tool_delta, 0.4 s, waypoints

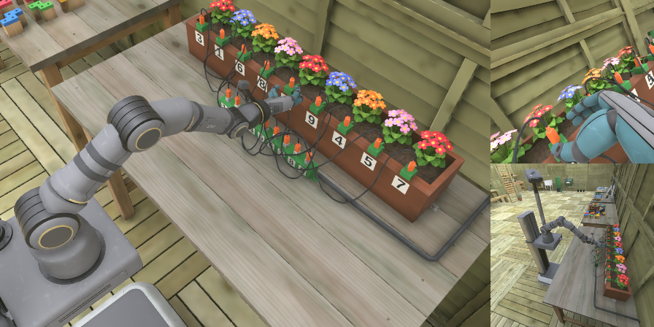R 116 850 911, 22 26 94, 98 -3 -22, 39, tips 13 14 104, 18 65 105, 3 65 105. Base. Camera 1035, 0 79 61, 100 0 0

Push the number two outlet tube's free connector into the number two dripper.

R500435399500500500500t500500500i500500500m500500500 B500500500
